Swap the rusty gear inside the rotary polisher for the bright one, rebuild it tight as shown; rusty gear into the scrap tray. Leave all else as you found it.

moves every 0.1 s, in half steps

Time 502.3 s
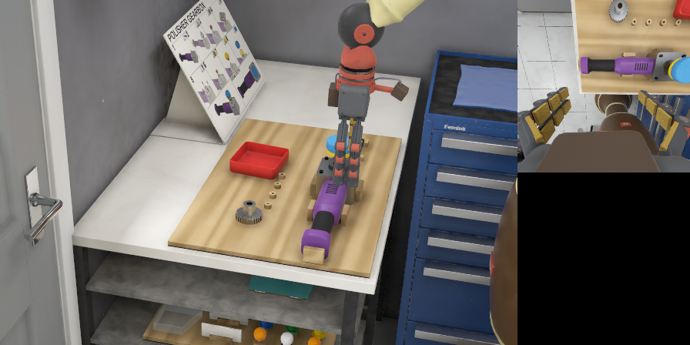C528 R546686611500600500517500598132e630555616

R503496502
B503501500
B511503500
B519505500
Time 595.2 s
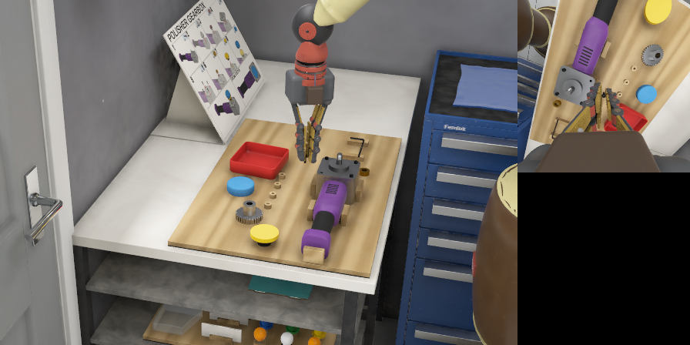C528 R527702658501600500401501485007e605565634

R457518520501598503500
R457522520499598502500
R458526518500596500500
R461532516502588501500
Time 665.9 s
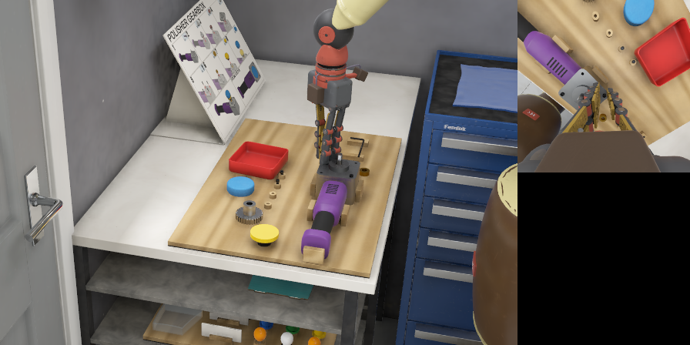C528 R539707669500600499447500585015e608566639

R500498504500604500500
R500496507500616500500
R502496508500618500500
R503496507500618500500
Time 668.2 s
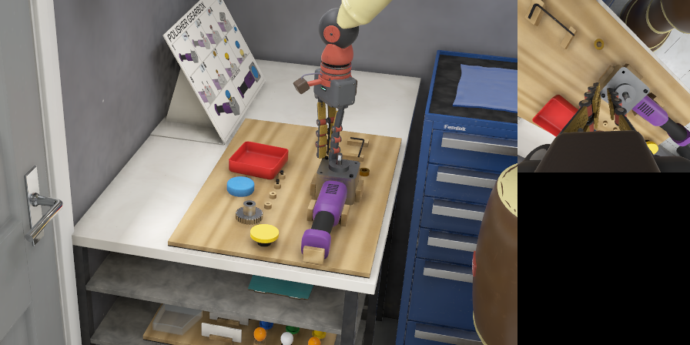C528 R542707670500600500547500412015e610565640

hold
hold
hold
hold
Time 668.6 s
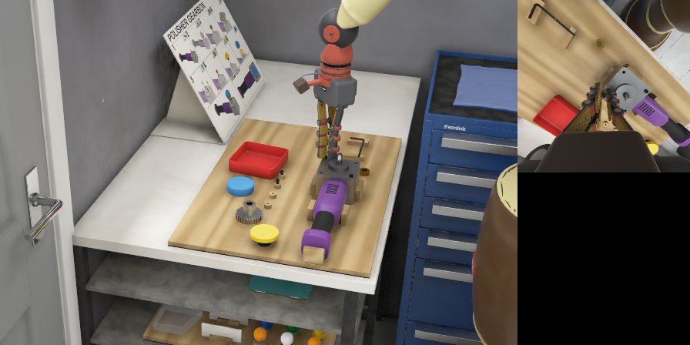C528 R542707671500600500547500412008e610565640

hold
hold
R501496498500474500500
R499496502500430500500
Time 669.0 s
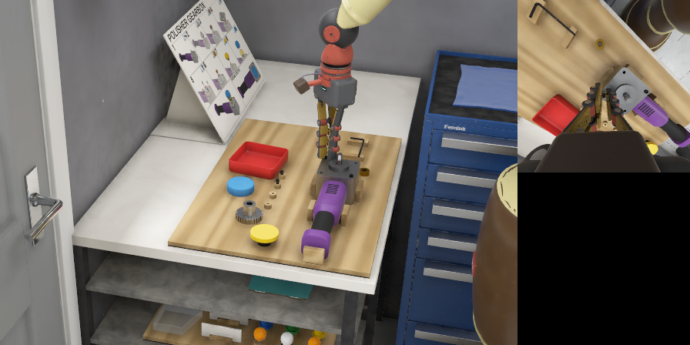C528 R542707671500600500552500415007e610565640

R498496503500396500500
R496496502500382500500
R496498500500382500500
R496498500500382500500
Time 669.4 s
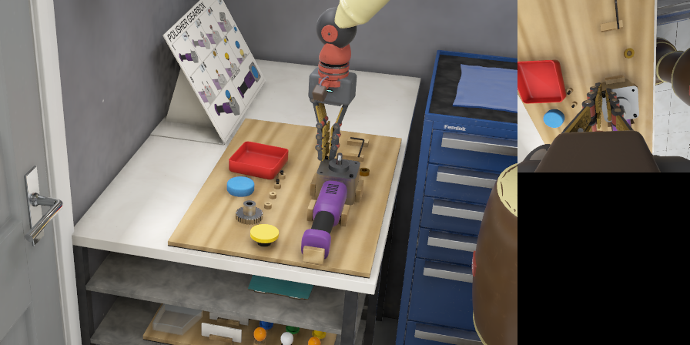C528 R541707671500600500597500475007e609566640

R495498497500382500500
R496498495500382500500
R496498495500382500500
R497498493497380501500
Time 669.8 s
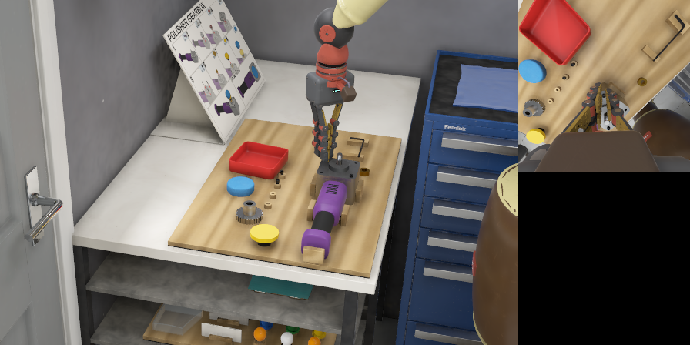C528 R539707671500600501584499554007e609566640

R498498492498380499500
R500498493500382500500
R501498491500382500500
R504498490500382500500
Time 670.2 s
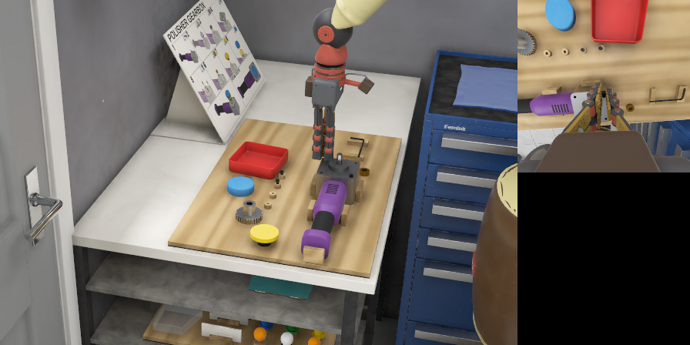C528 R538707670500600501516499599007e608566640

R504498490498382499500
R505498492498382499500
R506498494498406499500
R505498496500450500500
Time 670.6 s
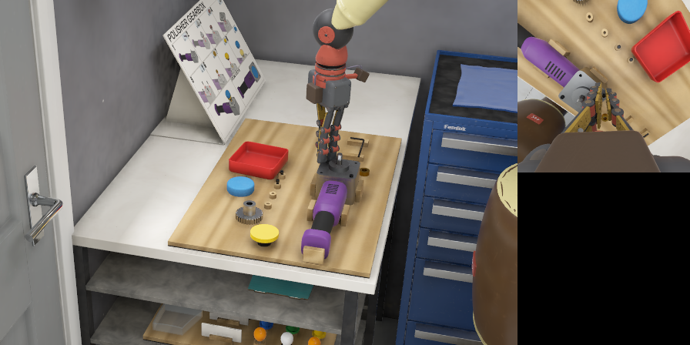C528 R539707669500600500442500582007e609566639

hold
hold
R504498498500500500510
R504498498500500500508
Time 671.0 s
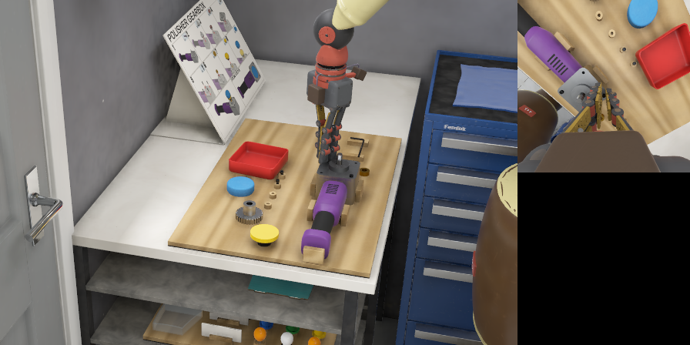C528 R539707669500600500437500577007e609566639

hold
hold
R503498499
hold
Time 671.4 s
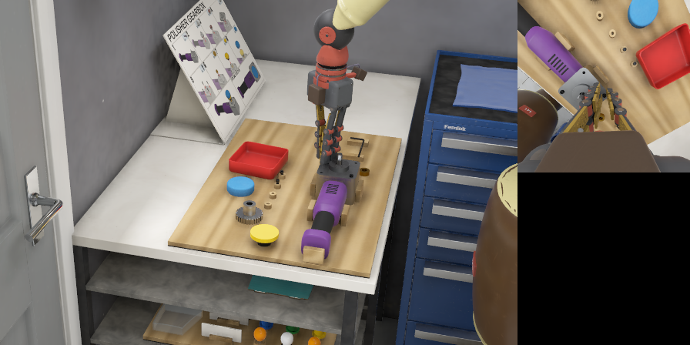C528 R539707668500600500437500578014e609566639

R502498501500508500500
R499496502500548500500
R500498504500590500500
R498498506500612500500
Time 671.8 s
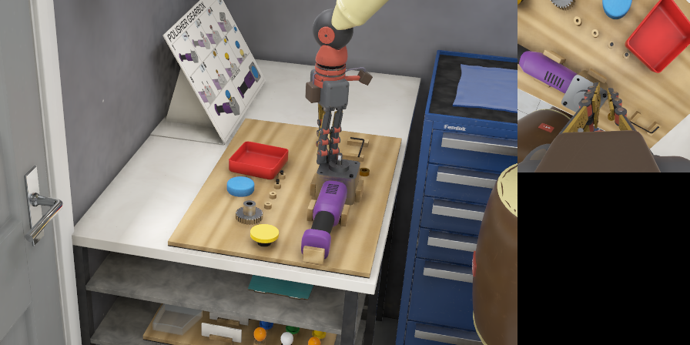C528 R539707669500600500473500596015e608566639

R500498507500618500500
R503496507500618500500
R503496507500618500500
R506496506502618501500
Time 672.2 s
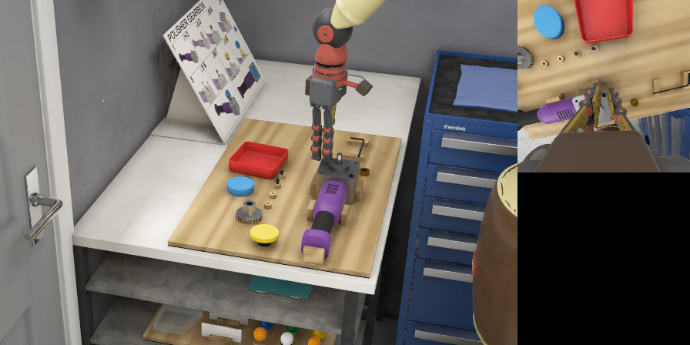C528 R539707670501600500552500585015e608566640

R507498504502620501500
R508496503500620500500
R508496503499618502500
R508498503500618500500
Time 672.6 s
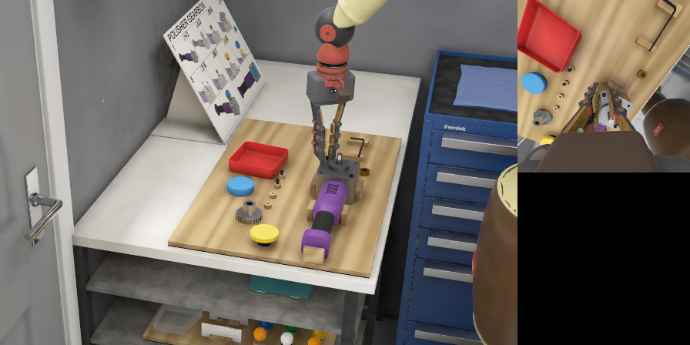C528 R540707671500600500598500518015e609566640

R510498499500618500500
R509498496500618500500
R509496496500618500500
R508496495500618500500
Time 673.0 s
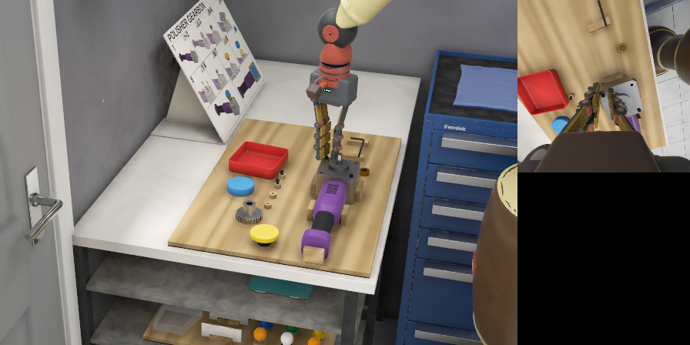C528 R541707671500600500580500440015e610566640

R506496494500612500500
R505498496500574500500
hold
hold
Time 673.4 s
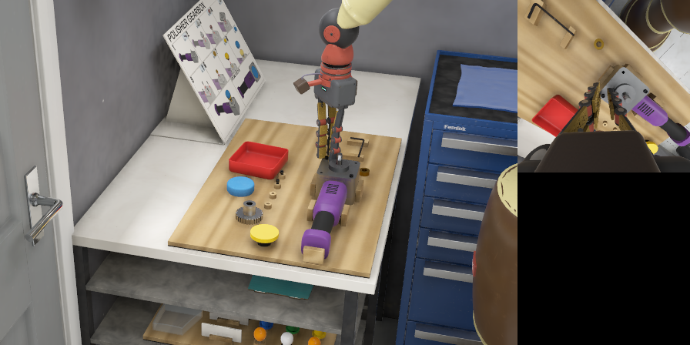C528 R542707670500600500548500412015e610565640

hold
R500496500500500500485
hold
hold
R503498499
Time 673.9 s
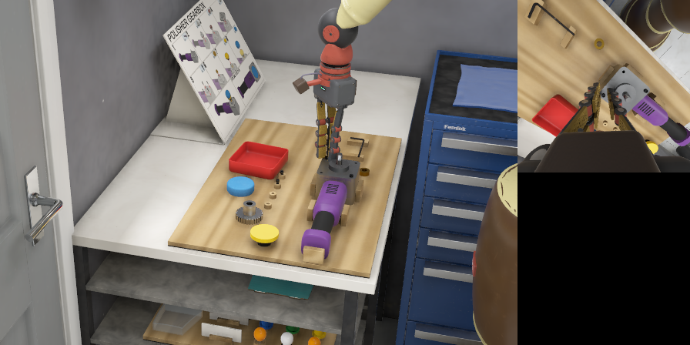C528 R542707670500600500547500412013e610565640

Re491496504
hold
hold
hold
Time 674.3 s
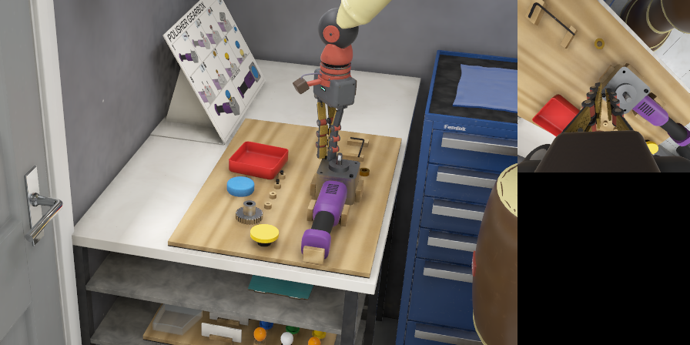C528 R542707670500600500547500412007e610565640

hold
hold
R503496499500476500500
R502496501500434500500
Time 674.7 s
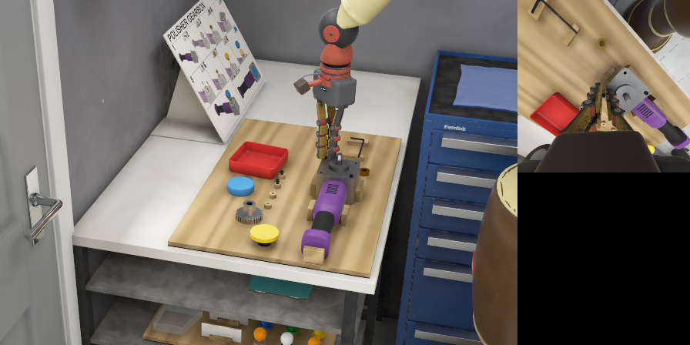C528 R541707671500600500557500418007e610565640

R499496502500400500500
R498496503500386500500
R497496501500384500500
R497496501500386500500
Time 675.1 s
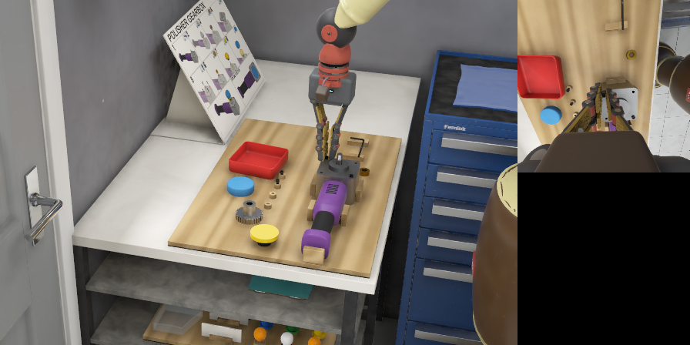C528 R540707671500600500598500482007e609565640

R496496500500386500500
R497496498500386500500
R498496496500386500500
R498496496500386500500
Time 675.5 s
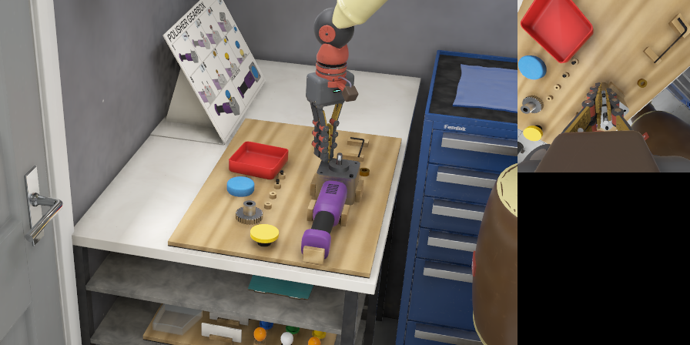C528 R539707671500600500582500557007e608566640

R499496494500386500500
R499496494500386500500
R500496493500386500500
R500498493500386500500
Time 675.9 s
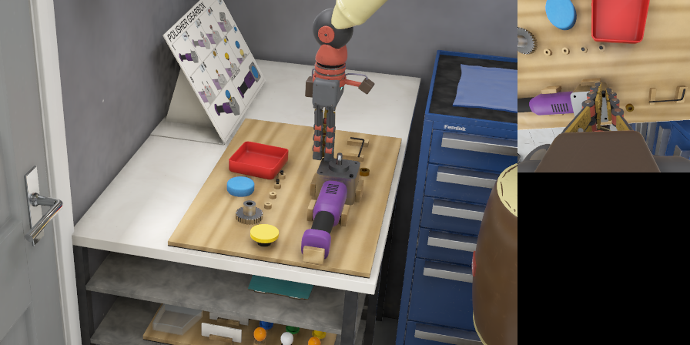C528 R539707670500600501516499599007e608566640

R503498492500386500500
R503498492498386499500
R504498493498386499500
R504498493500388500500
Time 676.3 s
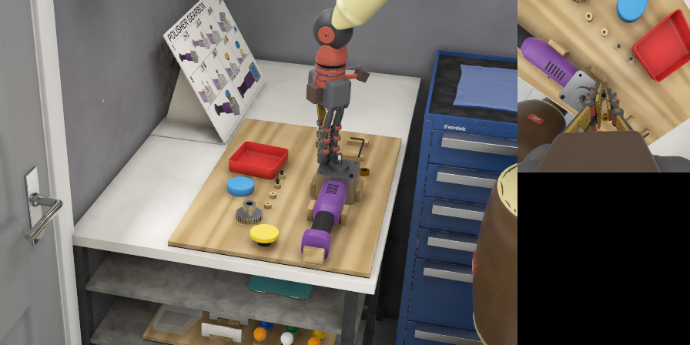C528 R539707669500600500440500580007e608566639

R506496494500410500500
R505494496500452500500
hold
R501492498
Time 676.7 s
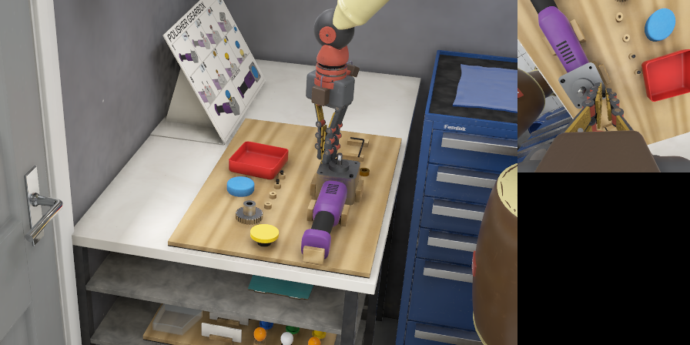C528 R539707668500600500419500558007e609565639

hold
hold
R503496499
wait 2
R503492499
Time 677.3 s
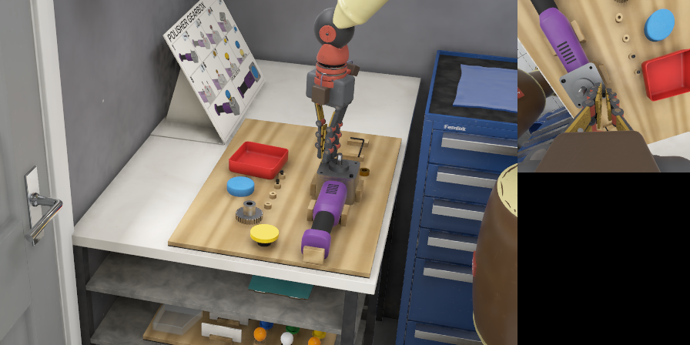C528 R539706668500600500419500558007e609565639

R501486498
R498476499500504500500
R497470498500508500500
R490470494500520500500
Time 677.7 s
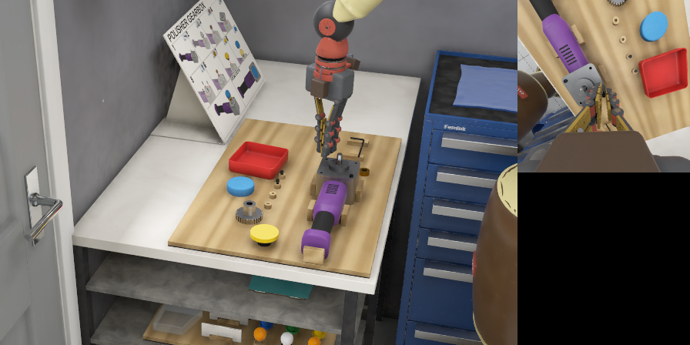C528 R539702668500600500421500561007e611564638

R482476491500536500500
R471484486500556500500
R463494484500572500500
R456502479499586502500
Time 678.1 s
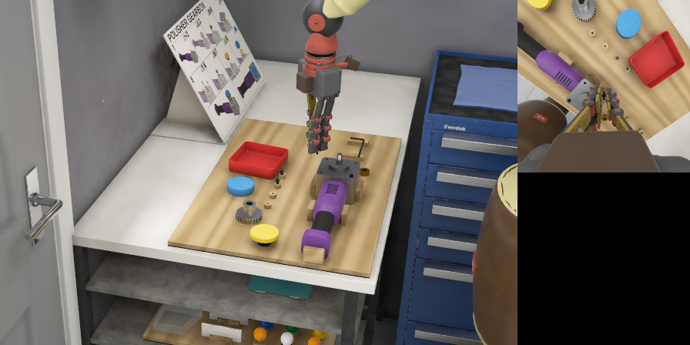C528 R532700665501600500453500588007e608564637

R451508476499594502500
R451514476499598502500
R451518476500598500500
R451524476499598502500
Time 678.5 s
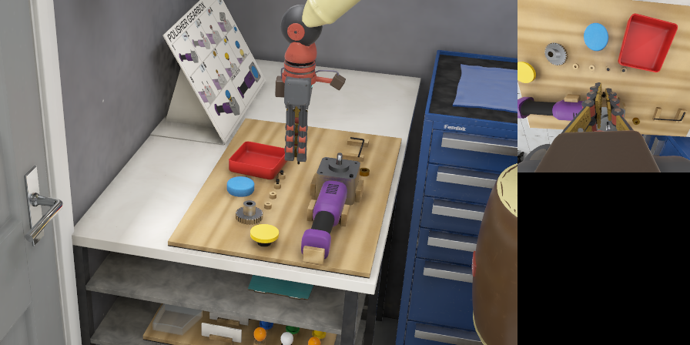C528 R521704660501600500519500598007e601568636

R450528478501596503500
R456534479501588503500
R462536481499576502500
R474536486499556502500
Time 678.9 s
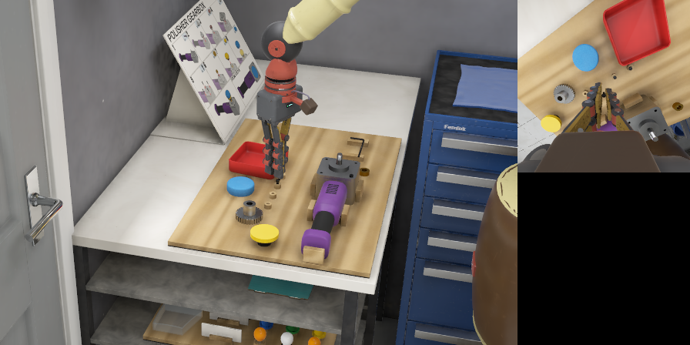C528 R512711656501600500570500571007e592575636

R484532492499538502500
R492520497499520502500
R498510499499510502500
hold
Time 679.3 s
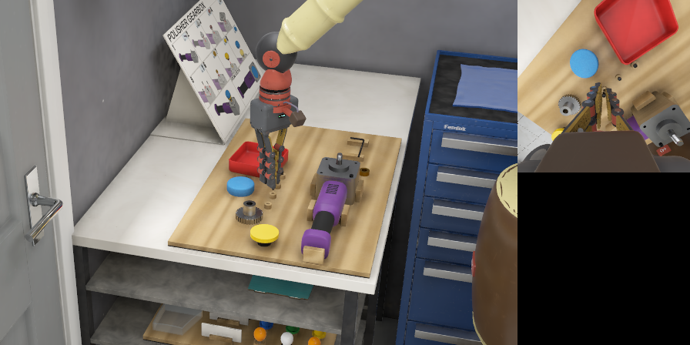C528 R510716655500600499579500561007e588578636

hold
hold
R502498501
hold
hold
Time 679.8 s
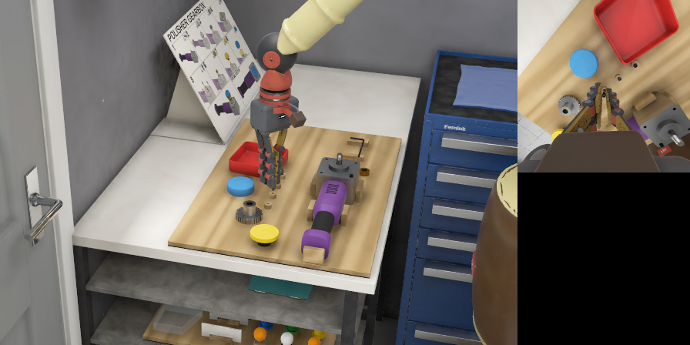C528 R510716655500600499579500561007e588578636

hold
R501502506
R499510509
R500514507
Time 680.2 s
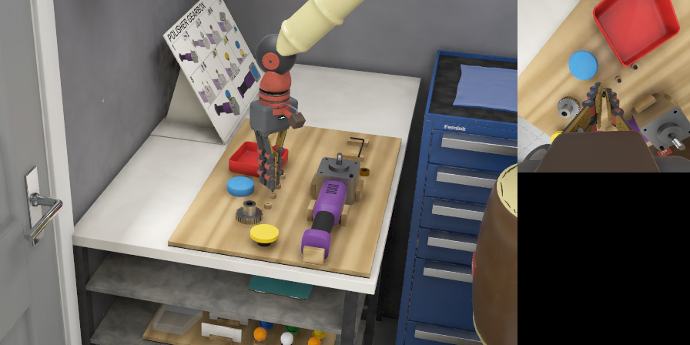C528 R510717656500600499579500561007e587579637

R501512503
R503504499502500501500
hold
hold
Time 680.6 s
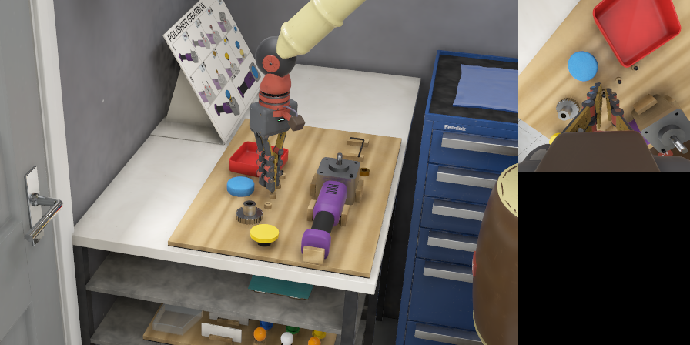C528 R510718656500600500579500561007e587580637

R502502501
R499502502
R500500500
R501500498
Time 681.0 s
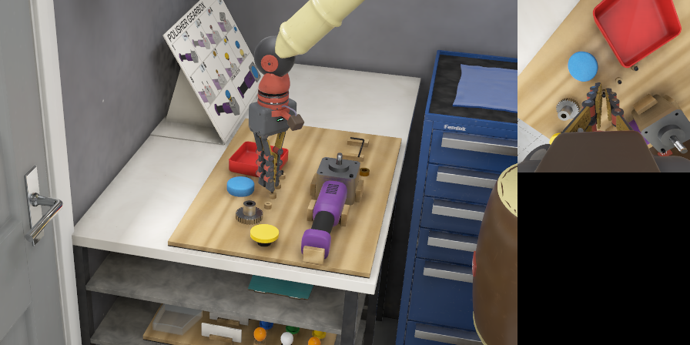C528 R510718656500600500579500561007e586580637

R504500498
hold
R506500499
R507500500
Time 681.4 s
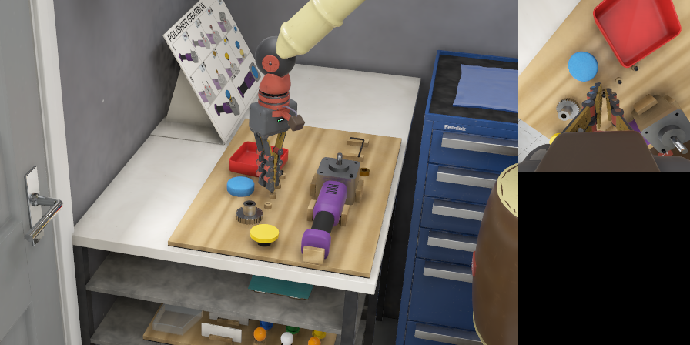C528 R510718656499600500579500561007e587580636

R506500502
R505500503
hold
R502500504
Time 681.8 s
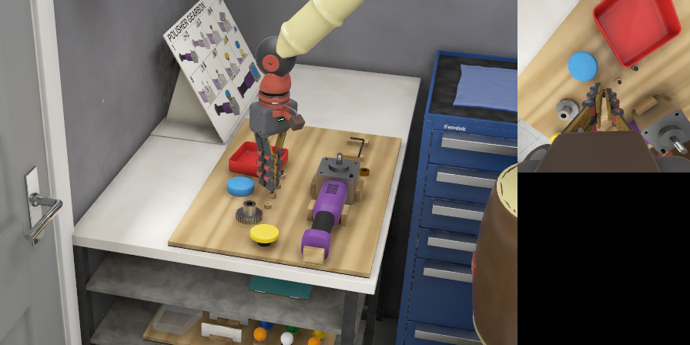C528 R510718656500600500579500561007e587580637

R502500501
R500500500
hold
R503500499
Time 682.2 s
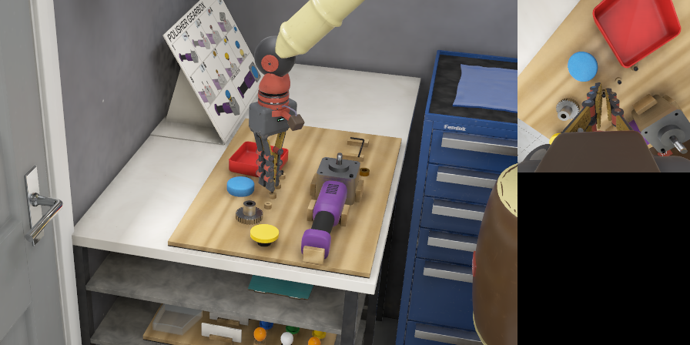C528 R510718656500600500579500561007e586580637

hold
hold
R502500501
R500500500
R499500497
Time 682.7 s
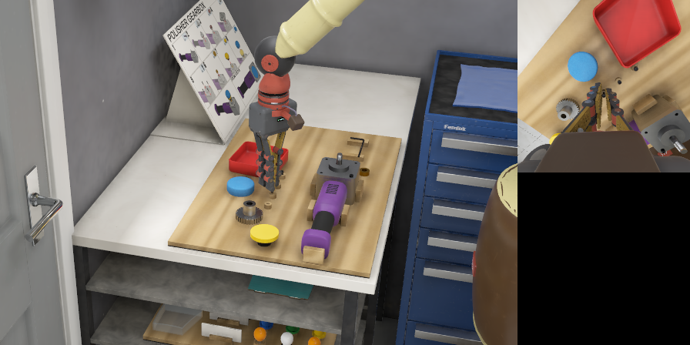C528 R510718656500600500579500561007e586580637

R500500496
R505500496
R508500495
R508500498
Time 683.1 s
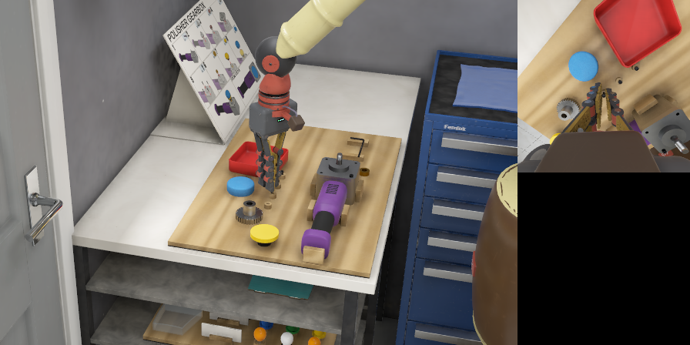C528 R510718656499600500579500561007e587580636

R509500501
R507500504
R506500506
R500498507
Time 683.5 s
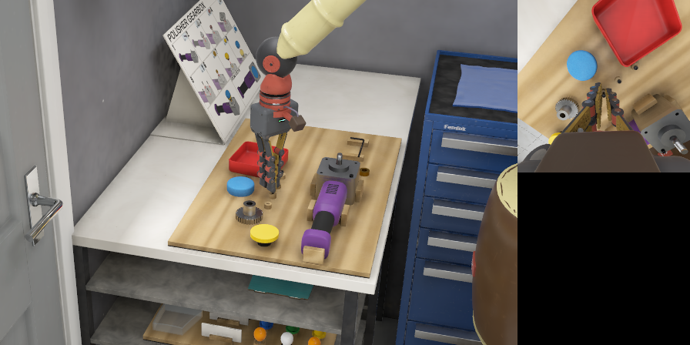C528 R510718656500600500579500561007e587580637

R498498506
R495498504
R496498502
R500496500
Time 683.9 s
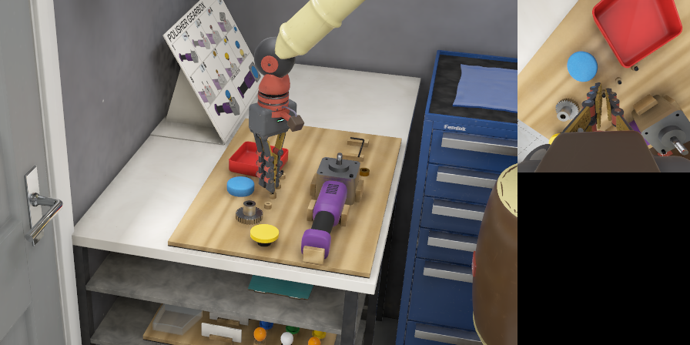C528 R510718656500600500579500561007e586581637

R503496499
hold
hold
R503498499
hold
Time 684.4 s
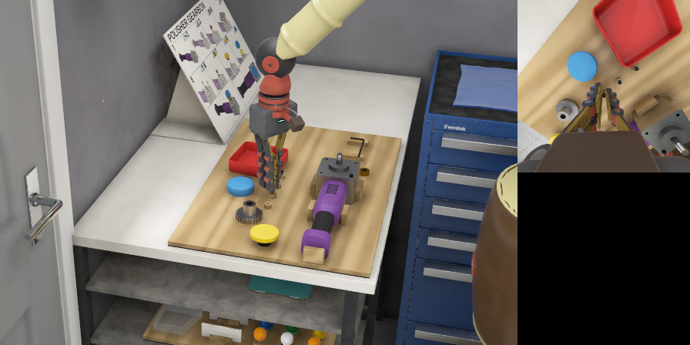C528 R510719656500600500579500561007e587580637

hold
R503498502
hold
hold
hold
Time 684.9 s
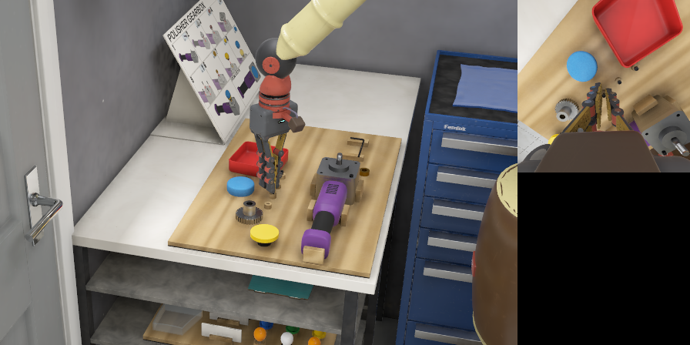C528 R510719656500600500579500561007e587580637

R503504499
R504510498
hold
hold
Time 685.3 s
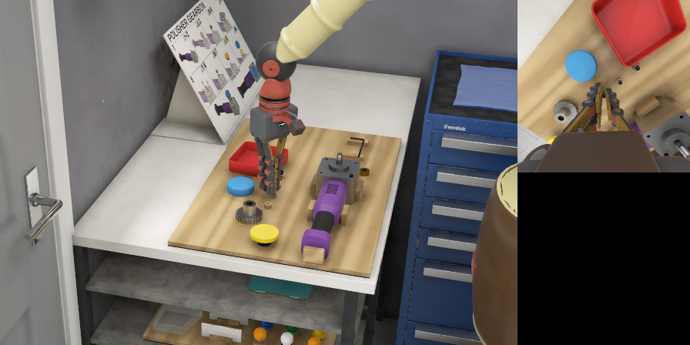C528 R510720656500600500579500561007e586581637

hold
R502498501500500500510
R502498501500500500506
hold
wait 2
